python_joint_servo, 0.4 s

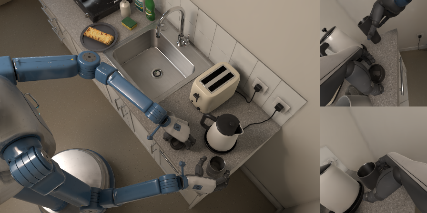R joints 4 13 34 110 15 -53 65, 721 -641 93, 84 22 -49, 28 -96 3, 106, tips 21 3 177, 30 130 178, 6 130 178, -18 131 173, -39 131 153. L joints 71 -11 -88 68 53 -54 29, 669 -411 30, 0 0 -100, -56 83 -1, 101, tips 22 -5 177, 33 -128 178, 9 -128 178, -14 -57 94, -30 -55 85. Torso joints 464. Camera 304 -742 1425, 27 36 -89, 79 -61 -1
right.servo_j([0.073, 0.224, 0.590, 1.928, 0.261, -0.919, 1.128])
right.gripper.move(0.106)
right.move_thumb(0.021, 0.003, 0.177)
right.move_index(0.030, 0.130, 0.178)
right.move_middle(0.006, 0.130, 0.178)
right.move_ring(-0.018, 0.131, 0.173)
right.move_little(-0.039, 0.131, 0.153)
left.servo_j([1.235, -0.200, -1.538, 1.182, 0.921, -0.945, 0.510])
left.gripper.move(0.101)
left.move_thumb(0.022, -0.005, 0.177)
left.move_index(0.033, -0.128, 0.178)
left.move_middle(0.009, -0.128, 0.178)
left.move_ring(-0.014, -0.057, 0.094)
left.move_little(-0.030, -0.055, 0.085)
torso.move(0.464)

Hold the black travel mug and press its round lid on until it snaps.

right.servo_j([0.070, 0.219, 0.589, 1.927, 0.260, -0.912, 1.127])
right.gripper.move(0.087)
right.move_thumb(0.021, 0.013, 0.177)
right.move_index(0.030, 0.120, 0.178)
right.move_middle(0.006, 0.118, 0.178)
right.move_ring(-0.018, 0.119, 0.173)
right.move_little(-0.039, 0.119, 0.155)
left.servo_j([1.233, -0.201, -1.538, 1.179, 0.921, -0.943, 0.508])
left.gripper.move(0.081)
left.move_thumb(0.022, -0.017, 0.177)
left.move_index(0.033, -0.116, 0.178)
left.move_middle(0.009, -0.116, 0.178)
left.move_ring(-0.015, -0.057, 0.094)
left.move_little(-0.029, -0.055, 0.085)
